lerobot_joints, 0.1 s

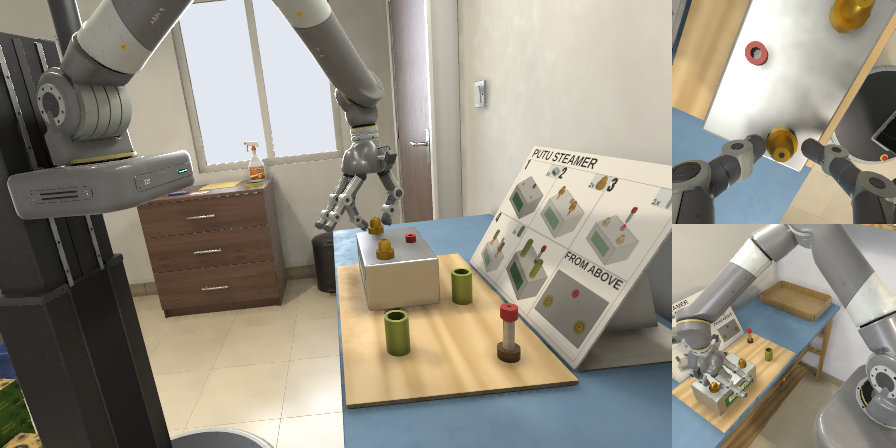R joints 15 51 49 108 -74 58 -162, 551 190 943, 4 -6 -100, -84 -54 0, 36, tips 0 -31 176, 30 124 157, 0 28 178, -30 121 161. Torso joints 859. Base. Camera 612 -682 1179, -16 95 -26, 98 14 -11
{"j1.pos": 15.0, "j2.pos": 51.3, "j3.pos": 49.5, "j4.pos": 107.8, "j5.pos": -73.6, "j6.pos": 58.2, "j7.pos": -161.6, "grip.pos": 23, "thumb_x.pos": 0.0, "thumb_y.pos": -30.7, "thumb_z.pos": 175.9, "index_x.pos": 30.3, "index_y.pos": 124.2, "index_z.pos": 157.4, "middle_x.pos": 0.0, "middle_y.pos": 28.1, "middle_z.pos": 177.7, "ring_x.pos": -30.3, "ring_y.pos": 120.7, "ring_z.pos": 160.7, "t1.pos": 859.4, "forward.pos": 0.0, "left.pos": 0.0, "turn_left.pos": 0.0}

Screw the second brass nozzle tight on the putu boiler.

{"j1.pos": 17.7, "j2.pos": 52.7, "j3.pos": 51.3, "j4.pos": 107.0, "j5.pos": -70.9, "j6.pos": 57.9, "j7.pos": -165.3, "grip.pos": 18, "thumb_x.pos": 0.0, "thumb_y.pos": -25.7, "thumb_z.pos": 175.9, "index_x.pos": 30.3, "index_y.pos": 124.9, "index_z.pos": 157.3, "middle_x.pos": 0.0, "middle_y.pos": 24.1, "middle_z.pos": 177.7, "ring_x.pos": -30.3, "ring_y.pos": 124.7, "ring_z.pos": 156.4, "t1.pos": 859.4, "forward.pos": 0.1, "left.pos": 0.0, "turn_left.pos": 0.0}
